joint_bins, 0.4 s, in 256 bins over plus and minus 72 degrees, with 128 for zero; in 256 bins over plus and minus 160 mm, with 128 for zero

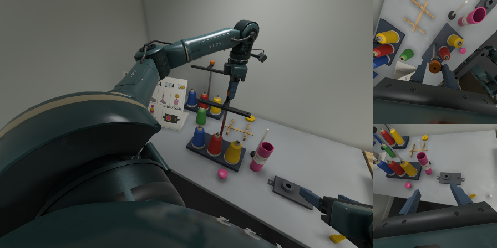R joints 44 31 -54 129 -144 80 33, 427 -13 258, 53 48 -70, 67 -75 0, 74. L joints 92 54 -80 75 -92 102 -21, 529 385 324, 0 0 -100, -67 -74 0, 39. Torso joints 485. Base. Head 54 42. Camera 78 68 619, 43 60 -67, 81 -58 0

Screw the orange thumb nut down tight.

128 128 128 128 128 128 128 173 128 128 128 128 128 128 213 90 128 128 128 128 128 128
